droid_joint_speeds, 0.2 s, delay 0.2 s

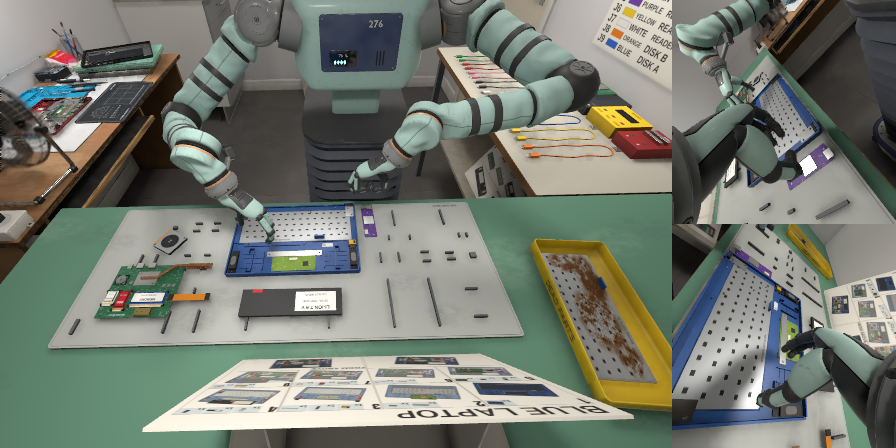R joints 28 49 -16 107 99 -96 1, 455 -243 57, -6 -10 -99, 47 88 -11, 66, tips 13 1 105, 18 80 105, 3 81 105. L joints 73 50 -78 120 85 -52 16, 369 12 79, 0 0 -100, -10 100 0, 13, tips 14 -21 91, 15 -57 92, 5 -37 62. Torso joints 241. Base. Camera 928 -59 581, -68 -1 -73, 1 100 -1

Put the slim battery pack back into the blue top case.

[0.22, -0.29, -0.17, -0.12, -0.84, 0.13, 1.04, 0.18, 0.000, 0.000, 0.000, 0.000, 0.000, 0.000, 0.000, 0.000, 0.000, 0.00, 0.00, 0.00, 0.00, 0.00, 0.00, 0.00, 0.84, 0.000, 0.000, 0.000, 0.000, 0.000, 0.000, 0.000, 0.000, 0.000, 0.000, 0.000, 0.000, 0.00]
